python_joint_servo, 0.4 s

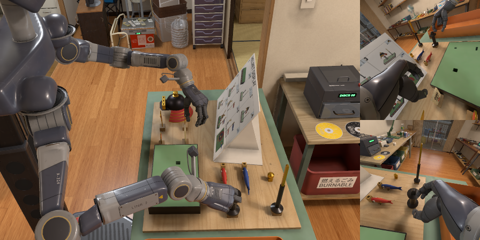R joints 82 65 -95 95 59 -41 48, 539 -334 134, 20 43 -88, 93 -38 2, 38, tips 15 20 124, 24 73 125, 6 74 125, -10 40 66, -21 39 59. L joints 35 60 -75 81 80 -60 -13, 531 30 151, -12 -21 -97, -61 79 -9, 35, tips 15 -21 124, 24 -71 126, 6 -72 125, -10 -40 66, -22 -39 59. Torso joints 617. Base. Camera 310 -951 975, 13 77 -63, 98 -19 -3
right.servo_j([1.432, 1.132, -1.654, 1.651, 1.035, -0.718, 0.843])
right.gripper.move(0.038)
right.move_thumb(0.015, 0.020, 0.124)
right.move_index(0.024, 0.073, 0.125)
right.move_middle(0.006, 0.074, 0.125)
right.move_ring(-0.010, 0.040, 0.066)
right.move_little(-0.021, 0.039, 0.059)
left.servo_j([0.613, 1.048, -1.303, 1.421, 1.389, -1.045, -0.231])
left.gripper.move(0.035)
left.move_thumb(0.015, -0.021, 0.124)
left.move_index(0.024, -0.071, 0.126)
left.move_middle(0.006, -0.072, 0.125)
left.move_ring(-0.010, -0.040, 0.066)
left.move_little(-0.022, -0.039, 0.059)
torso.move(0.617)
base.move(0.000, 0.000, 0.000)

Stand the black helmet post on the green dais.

right.servo_j([1.403, 1.042, -1.624, 1.530, 0.979, -0.673, 0.931])
right.gripper.move(0.040)
right.move_thumb(0.015, 0.019, 0.125)
right.move_index(0.024, 0.075, 0.125)
right.move_middle(0.006, 0.075, 0.125)
right.move_ring(-0.010, 0.041, 0.066)
right.move_little(-0.021, 0.040, 0.059)
left.servo_j([0.612, 1.048, -1.301, 1.418, 1.389, -1.043, -0.233])
left.gripper.move(0.036)
left.move_thumb(0.015, -0.021, 0.125)
left.move_index(0.024, -0.072, 0.125)
left.move_ring(-0.010, -0.040, 0.067)
left.move_little(-0.021, -0.039, 0.060)
